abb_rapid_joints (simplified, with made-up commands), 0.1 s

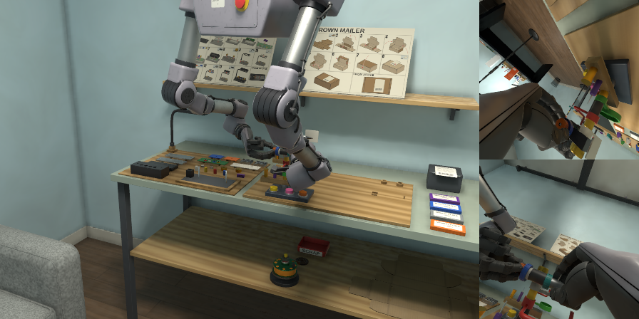R joints -32 -4 84 136 -58 -138, 251 -9 961, 67 60 -44, 45 13 88, 12, tips 14 33 124, 22 61 125, 5 60 125, -12 43 56, -28 41 51. L joints -19 7 97 78 -99 142, 230 74 957, 34 -94 0, 83 30 46, 16, tips 16 -32 124, 22 -63 125, 5 -63 125, -11 -40 61, -27 -38 56. Torso joints 762. Base. Camera -907 -814 1377, 70 65 -30, 68 -73 2
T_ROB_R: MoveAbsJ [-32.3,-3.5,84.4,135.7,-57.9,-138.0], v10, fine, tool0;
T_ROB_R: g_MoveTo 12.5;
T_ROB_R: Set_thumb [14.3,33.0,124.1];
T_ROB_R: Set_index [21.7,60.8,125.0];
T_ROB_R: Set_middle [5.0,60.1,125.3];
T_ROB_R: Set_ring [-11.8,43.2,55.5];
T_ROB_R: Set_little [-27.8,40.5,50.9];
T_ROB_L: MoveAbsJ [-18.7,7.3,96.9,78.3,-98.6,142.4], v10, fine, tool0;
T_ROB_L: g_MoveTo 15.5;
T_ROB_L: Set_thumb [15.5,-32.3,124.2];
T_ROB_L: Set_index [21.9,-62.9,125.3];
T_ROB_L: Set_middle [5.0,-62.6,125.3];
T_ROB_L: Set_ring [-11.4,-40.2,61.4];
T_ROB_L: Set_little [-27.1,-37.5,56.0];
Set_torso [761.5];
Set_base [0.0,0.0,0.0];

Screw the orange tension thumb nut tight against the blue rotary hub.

T_ROB_R: MoveAbsJ [-32.3,-3.5,84.4,135.6,-57.8,-138.0], v10, fine, tool0;
T_ROB_R: g_MoveTo 0.0;
T_ROB_R: Set_thumb [14.6,43.3,121.1];
T_ROB_R: Set_index [21.7,55.4,123.7];
T_ROB_R: Set_middle [5.0,53.1,122.4];
T_ROB_R: Set_ring [-11.7,43.2,55.5];
T_ROB_R: Set_little [-27.6,40.6,50.9];
T_ROB_L: MoveAbsJ [-26.3,4.1,107.7,64.4,-87.7,123.2], v600, fine, tool0;
T_ROB_L: g_MoveTo 0.3;
T_ROB_L: Set_thumb [16.5,-49.3,119.2];
T_ROB_L: Set_index [20.9,-54.1,122.2];
T_ROB_L: Set_middle [5.0,-53.6,122.3];
T_ROB_L: Set_ring [-11.4,-40.2,58.4];
T_ROB_L: Set_little [-27.1,-37.5,54.4];
Set_base [-0.2,-0.3,0.0];
